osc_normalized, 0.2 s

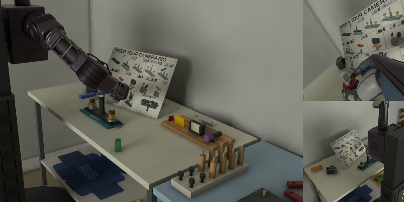R 337 -132 141, -36 87 -34, 92 38 -1, 14, tips 12 20 104, 13 56 105, 5 38 53, -8 34 48, -18 34 43. Base. Camera -425 -1440 636, 59 73 -34, 78 -62 3

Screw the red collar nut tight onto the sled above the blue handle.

[0.002, 0.000, -0.001, -0.001, 0.000, -0.005, 1.00, 0.000, 0.000, 0.000, -0.001, 0.007, 0.000, 0.000, 0.000, 0.000, 0.000, 0.000, 0.000, -0.002, 0.006, -0.005, 0.000, 0.000, 0.000]
